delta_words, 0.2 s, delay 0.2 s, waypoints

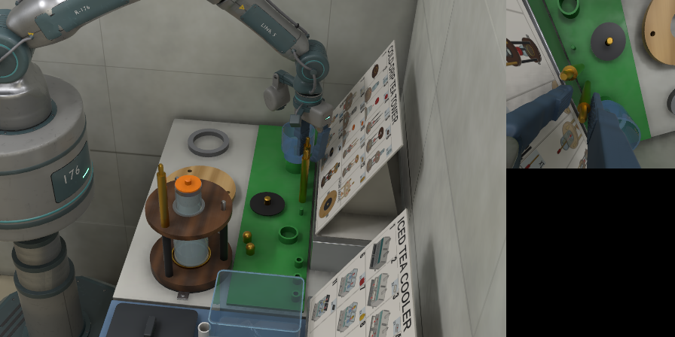R 144 1089 1430, 0 100 0, -73 0 68, 31. Base. Camera 1213, 1 63 78, 100 -2 0

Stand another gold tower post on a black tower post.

R up 1 tipaway 0 close 24 B500500500
